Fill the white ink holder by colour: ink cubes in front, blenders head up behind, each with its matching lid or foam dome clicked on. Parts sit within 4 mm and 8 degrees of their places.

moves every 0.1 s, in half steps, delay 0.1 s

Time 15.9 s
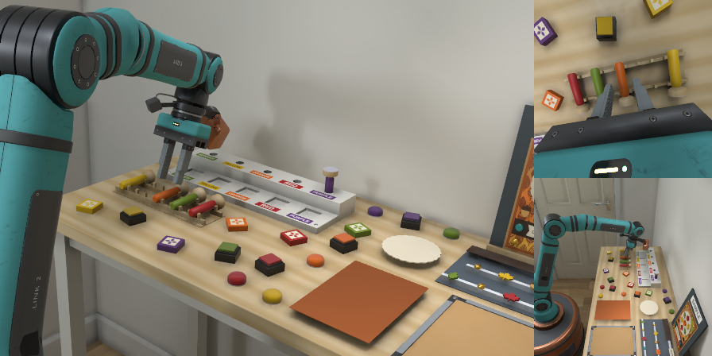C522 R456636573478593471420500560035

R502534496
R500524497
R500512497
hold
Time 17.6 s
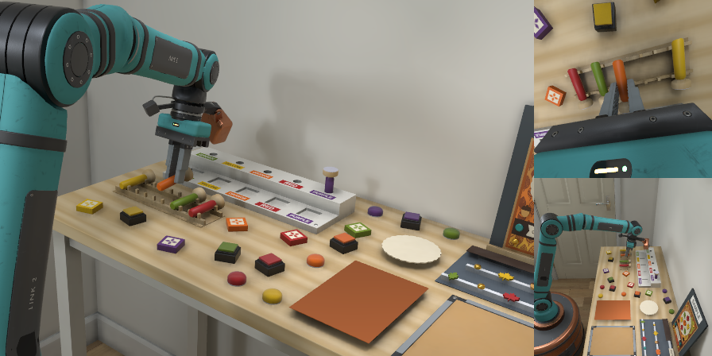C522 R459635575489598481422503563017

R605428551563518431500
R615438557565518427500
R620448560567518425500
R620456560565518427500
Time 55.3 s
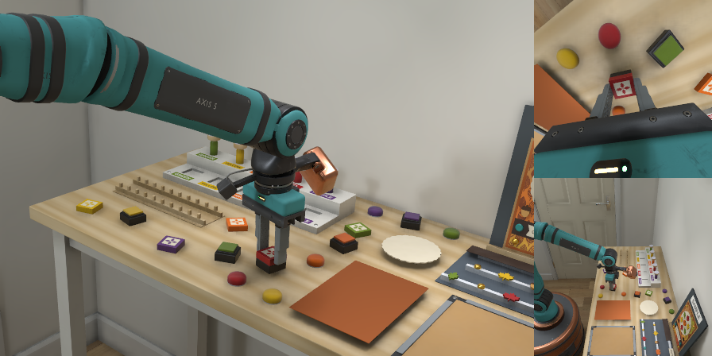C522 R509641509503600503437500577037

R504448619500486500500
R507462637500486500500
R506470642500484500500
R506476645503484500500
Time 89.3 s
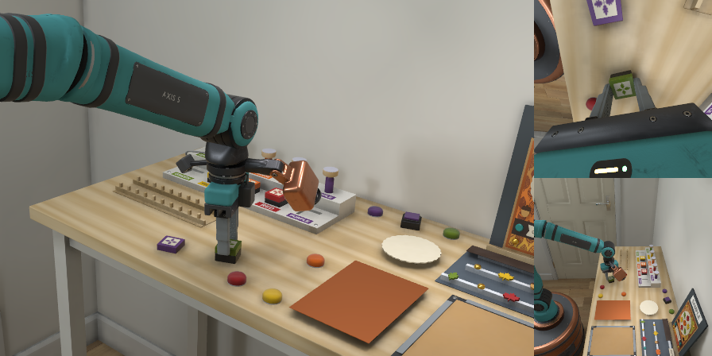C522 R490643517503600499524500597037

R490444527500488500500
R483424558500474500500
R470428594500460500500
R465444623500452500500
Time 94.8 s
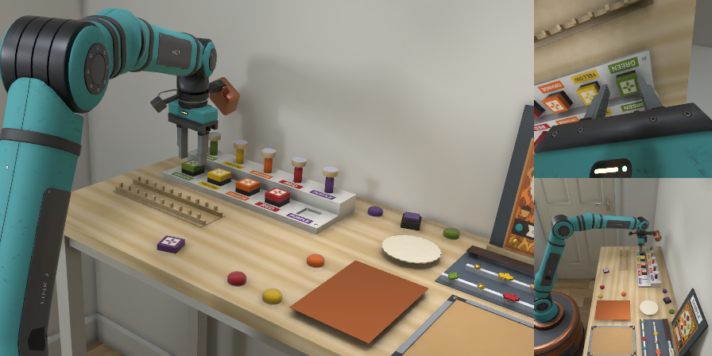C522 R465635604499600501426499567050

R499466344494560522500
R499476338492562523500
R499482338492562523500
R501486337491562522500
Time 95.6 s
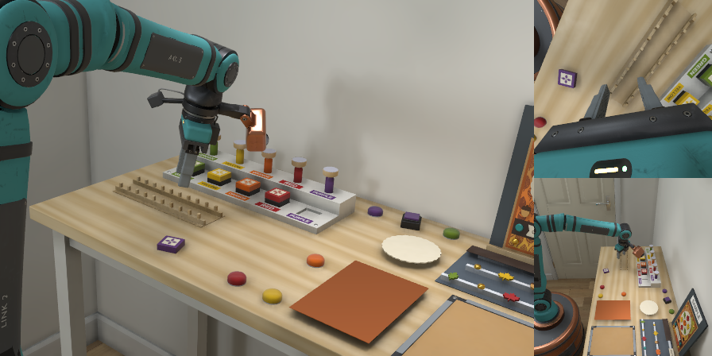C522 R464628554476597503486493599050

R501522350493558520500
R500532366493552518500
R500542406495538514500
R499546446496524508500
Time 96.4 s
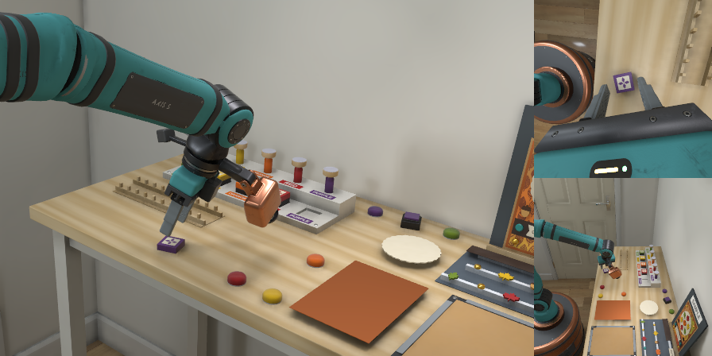C522 R464638524464593511530500595050

R499500498
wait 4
R499498498
hold
R497500500
hold
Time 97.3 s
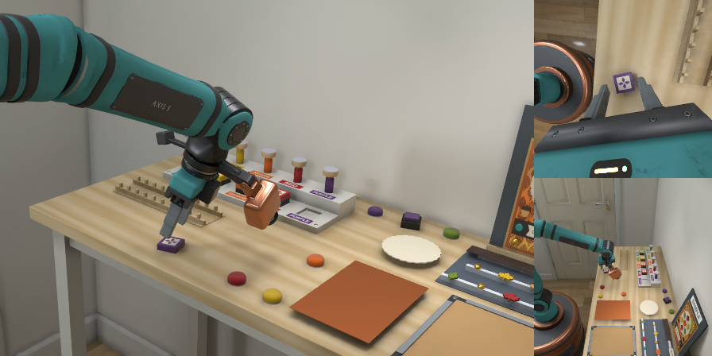C522 R464639524464593511530500595050

hold
R499498498
hold
R499508498
R499526498500502500500
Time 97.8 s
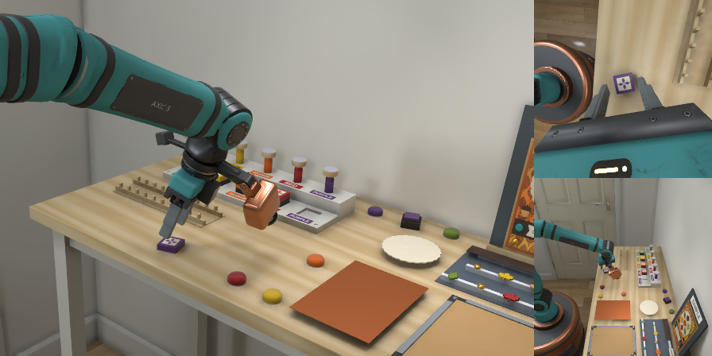C522 R464639524464593511530500595050

R497538500
R497540500
R497530500
R499518498
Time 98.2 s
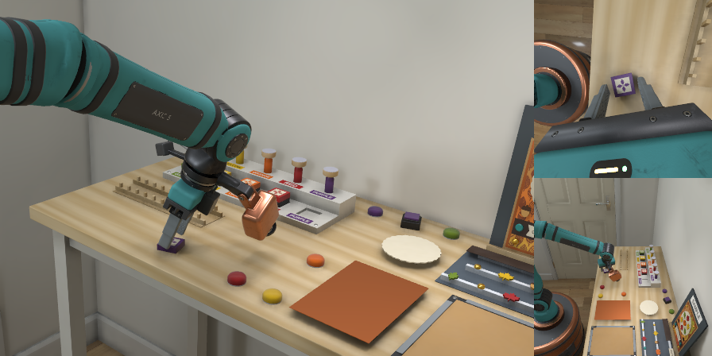C522 R464644524464593511531500595050

R499508498
hold
hold
hold
R499498498500500500477
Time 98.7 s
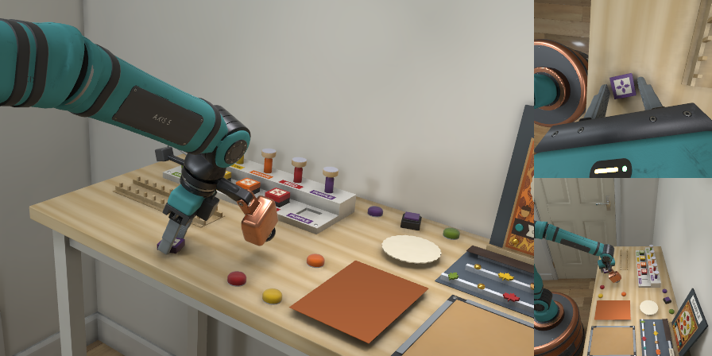C522 R464646524464593511531500595050

hold
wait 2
R502496499
R504484499500504500500
R514468502500510500500
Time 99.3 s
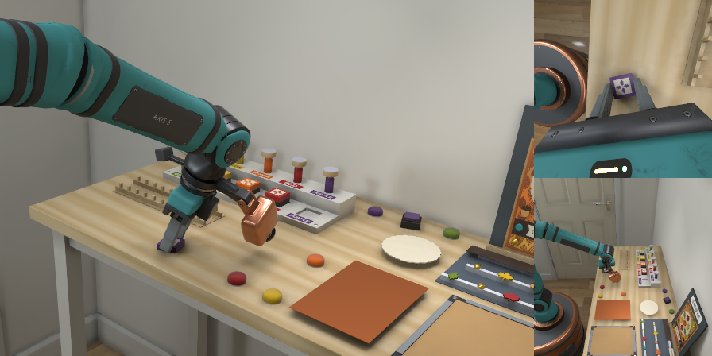C522 R464646524464593511531500595037

R542450509500522500500
R575440517500534500500
R610438528500546500500
R635440531500554500500
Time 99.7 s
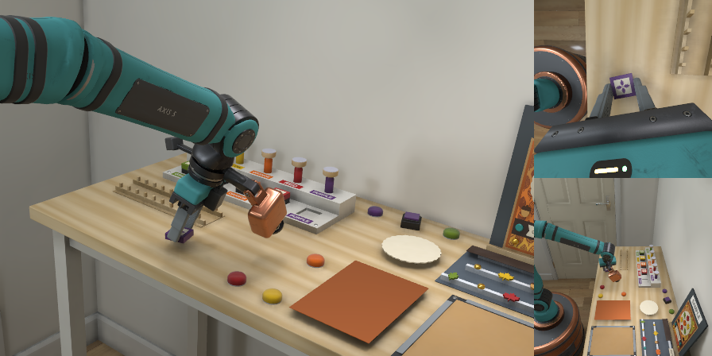C522 R469640525466593515540500592037

R649448536500560500500
R657454537502562499500
R661460539502562499500
R664464540502562499500
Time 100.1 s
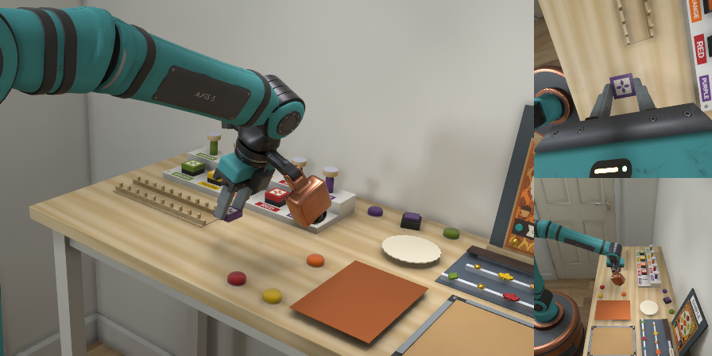C522 R492632531471593524567501575037

R664468540502562499500
R664472540500562500500
R665476541500562497500
R665480541499562498500
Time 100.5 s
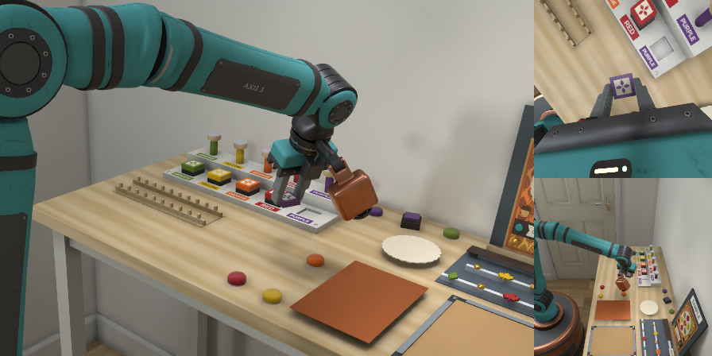C522 R518626537481593533588501548037

R665484541500562497500
R665488541502562499500
R665494541502562499500
R665502541502562499500
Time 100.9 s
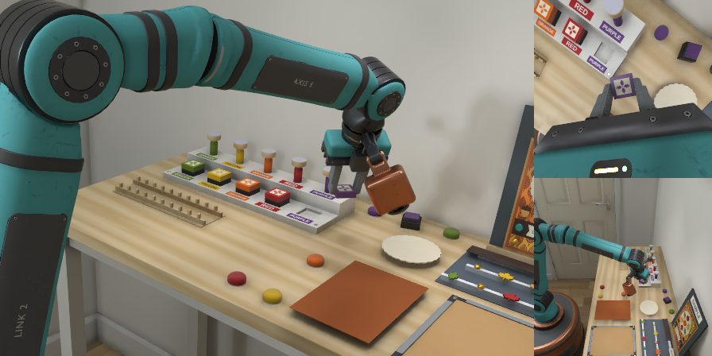C522 R545624544494593537599501515037

R654516540502560499500
R636530536500554497500
R595542524500540497500
R552546513500526497500
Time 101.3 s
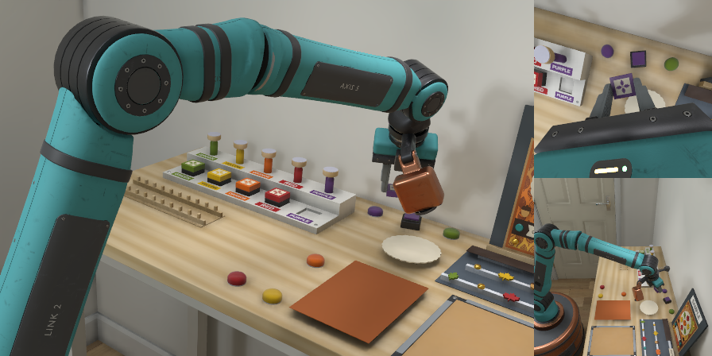C522 R571626550506593537598501482037

R519536506
R504524502
hold
hold
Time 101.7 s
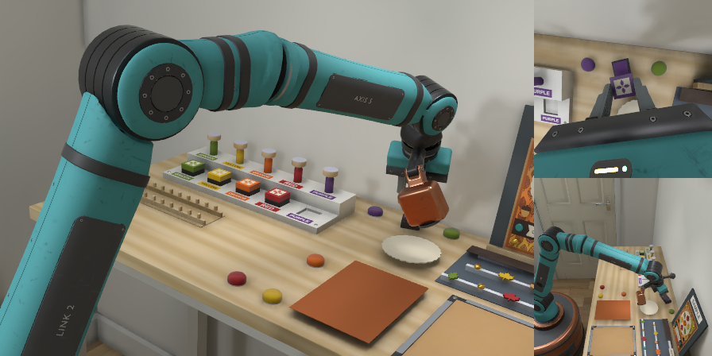C522 R578632552511593536596500471037

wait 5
R496496501
hold
hold
hold
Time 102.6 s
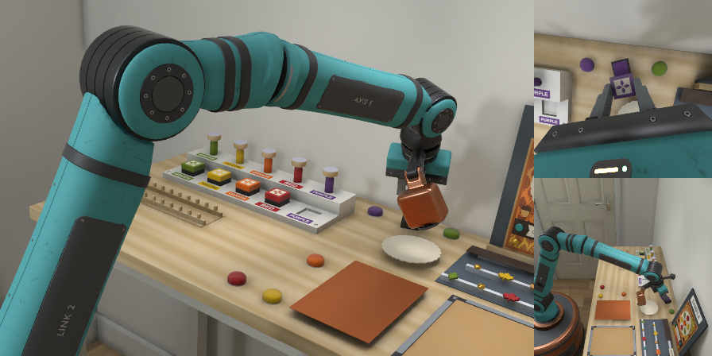C522 R578633552511593536596500471037

hold
R503502520
R509510538
R510522547498500501500
R510530540
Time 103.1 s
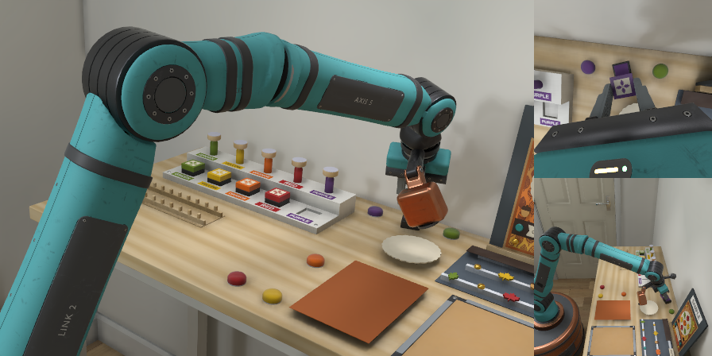C522 R578634555511593536596500471037

R504532525
R501530512
R498530504
R497526500
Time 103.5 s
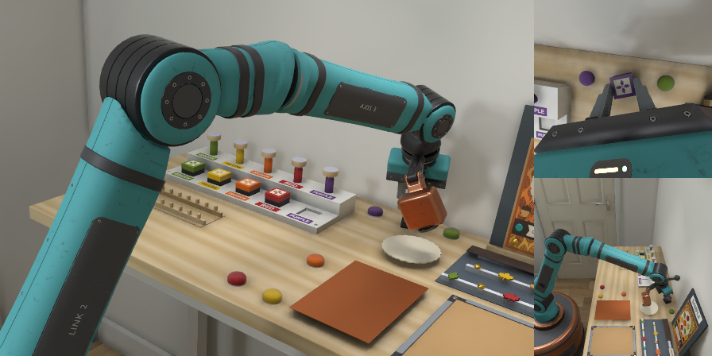C522 R580639560510593535596500471037

R497524500
R497522500
R497524500
R497528500
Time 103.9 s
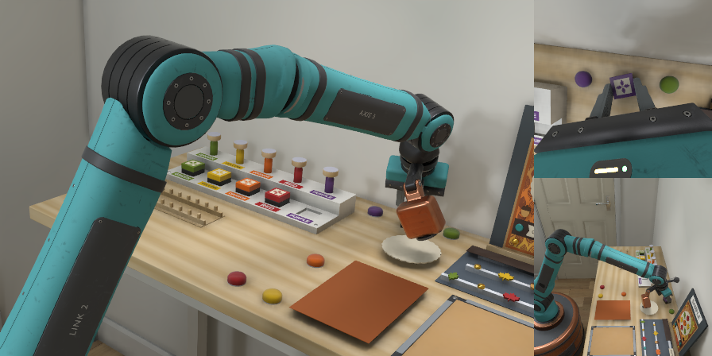C522 R580642560511593536596500471037

R497528500
hold
hold
R497500500498500501500
R494472499500496500500
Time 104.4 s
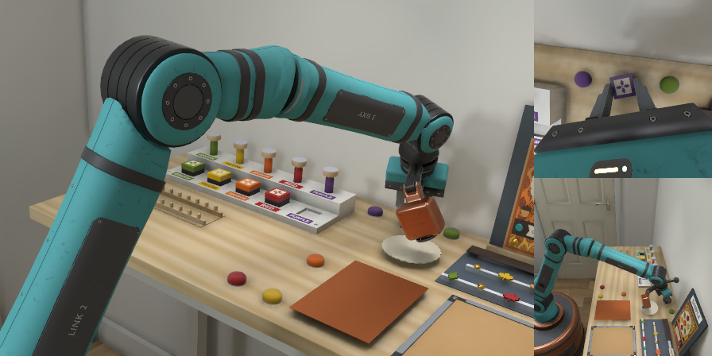C522 R580642560511592537596500471037

R474444499500478500500
R447422499503456500500
R410422500503434500500
R381438501503420500500
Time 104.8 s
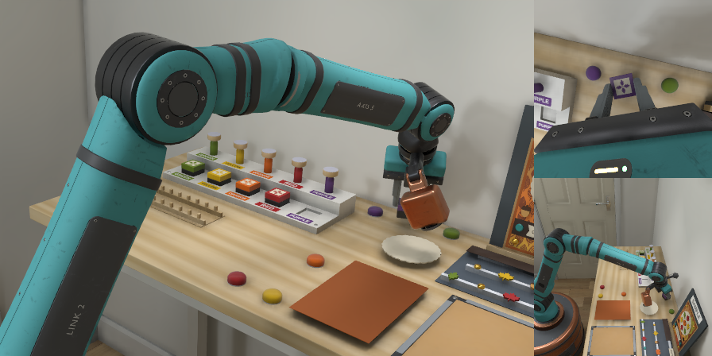C522 R576635560506592538599500484037

R361456504503410500500
R352470503503408500500
R350482502503406500500
R350492502502408503500
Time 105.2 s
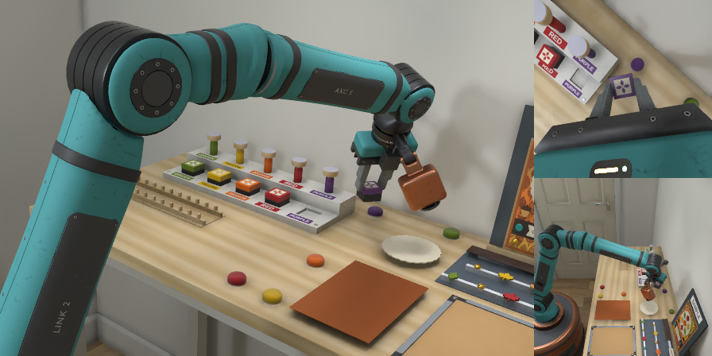C522 R554628561487592537594500533037

R357504502502410503500
R371518501501420502500
R408532501501442502500
R447538499501464502500
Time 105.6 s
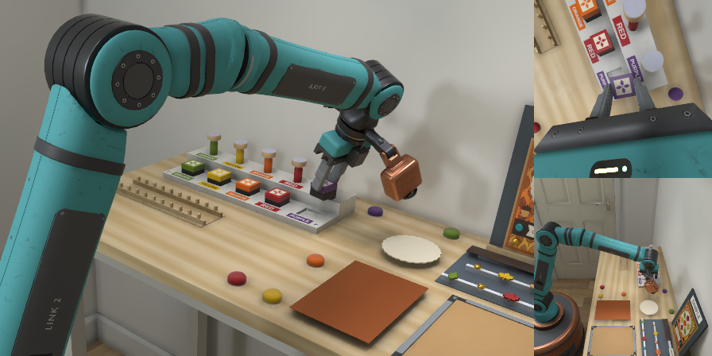C522 R532630561471591528568500573037

R479532498
R493520498
hold
R497502500
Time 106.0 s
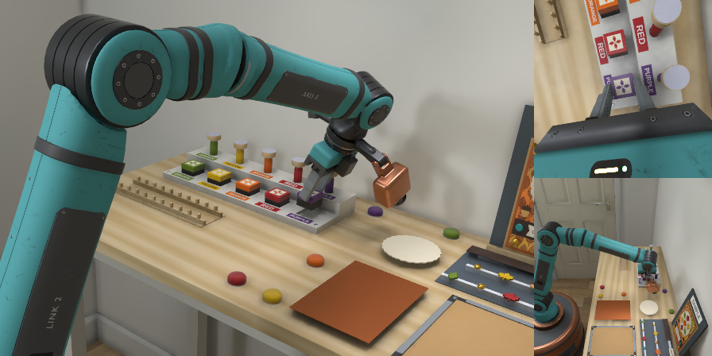C522 R528635561467591525560500580037

hold
hold
hold
R500508500499500498500
R500518500
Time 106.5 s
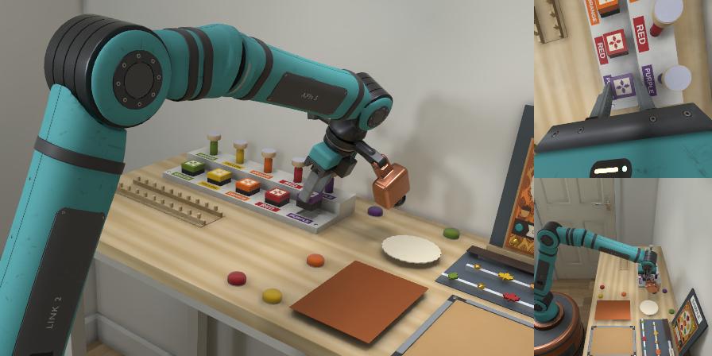C522 R528635561467591525560500580037

R500524500
R499522498
R499516498
R499510498
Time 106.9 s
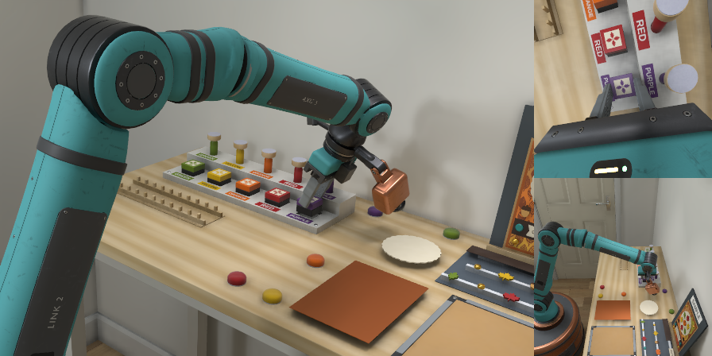C522 R528639561467591524560500580037

R499506498
hold
hold
hold
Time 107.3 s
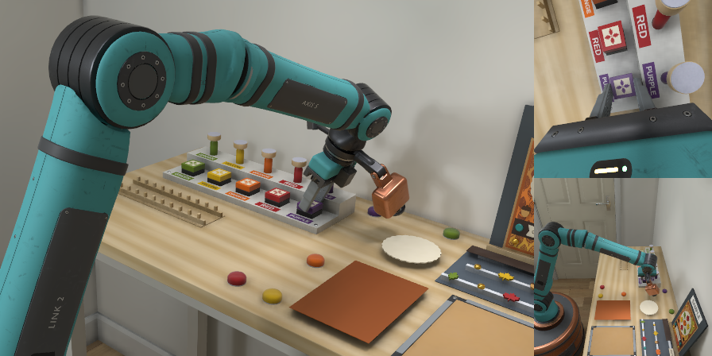C522 R528640561468591524560500580037

R497498500500500500510
R497498500500500500506
hold
hold
